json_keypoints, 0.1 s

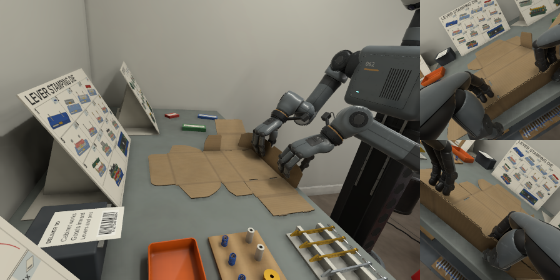R 551 -55 31, 0 8 -100, 100 7 1, 0, tips 17 37 123, 24 51 124, 6 50 124, -13 48 121. L 551 106 55, -2 -21 -98, -99 11 0, 52, tips 17 -12 124, 27 -81 125, 6 -81 124, -16 -81 121. Base. Camera 1037 574 369, -35 -86 -38, -94 33 11
{"right": {"points": [550.4, -64.9, 150.1, 540.5, -55.6, 30.5, 560.5, -54.2, 30.6], "thumb": [16.8, 36.9, 122.8], "index": [23.9, 51.4, 124.4], "middle": [5.6, 50.3, 123.6], "ring": [-12.7, 48.2, 121.1]}, "left": {"points": [553.5, 130.8, 172.2, 515.1, 109.6, 54.8, 586.8, 101.8, 54.9], "thumb": [16.8, -12.2, 123.5], "index": [26.7, -81.0, 124.7], "middle": [5.6, -80.6, 124.3], "ring": [-15.6, -80.8, 121.1]}, "base": [0.0, 0.0, 0.000]}

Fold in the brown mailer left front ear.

{"right": {"points": [550.5, -65.1, 150.0, 540.4, -55.8, 30.3, 560.3, -54.3, 30.4], "thumb": [21.0, 64.4, 110.1], "index": [21.9, 32.7, 115.3], "middle": [5.6, 41.8, 119.6], "ring": [-12.7, 42.8, 118.5]}, "left": {"points": [553.3, 130.7, 172.4, 515.1, 109.4, 55.1, 586.6, 101.7, 55.2], "thumb": [16.7, -12.0, 123.5], "index": [26.3, -81.2, 124.7], "middle": [5.6, -80.7, 124.3], "ring": [-15.8, -81.0, 121.2]}, "base": [-0.1, 0.0, 0.000]}
